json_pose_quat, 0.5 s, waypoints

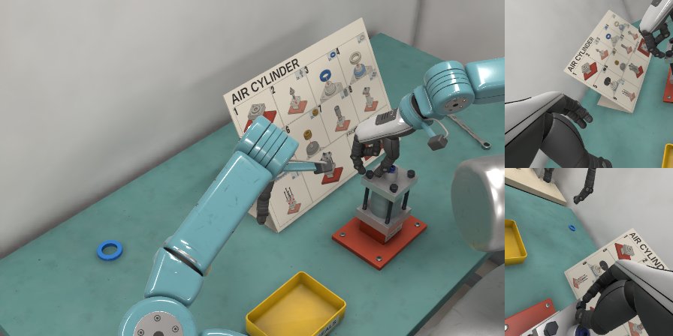R 535 -68 171, -1 -1 -100, 76 64 -1, 5, tips 15 34 123, 16 63 125, 7 45 62. L 526 191 231, 0 0 -100, -96 28 0, 63, tips 15 -8 125, 21 -86 126, 4 -86 126. Base. Camera -159 617 1005, 64 -40 -66, -52 -85 0
{"right": {"position": [0.535, -0.068, 0.171], "rotation": [0.001, -0.422, -0.907, 0.004], "gripper": 0.005, "thumb": [0.015, 0.034, 0.123], "index": [0.016, 0.063, 0.125], "middle": [0.007, 0.045, 0.062]}, "left": {"position": [0.526, 0.191, 0.231], "rotation": [0.000, 0.602, -0.799, 0.001], "gripper": 0.063, "thumb": [0.015, -0.008, 0.125], "index": [0.021, -0.086, 0.126], "middle": [0.004, -0.086, 0.126]}, "base": [0.000, 0.000, 0.000]}

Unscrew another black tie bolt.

{"right": {"position": [0.535, -0.067, 0.170], "rotation": [0.001, -0.845, -0.535, -0.001], "gripper": 0.009, "thumb": [0.015, 0.030, 0.124], "index": [0.015, 0.063, 0.125], "middle": [0.007, 0.044, 0.068]}, "left": {"gripper": 0.064, "thumb": [0.015, -0.007, 0.125], "middle": [0.004, -0.085, 0.125]}}
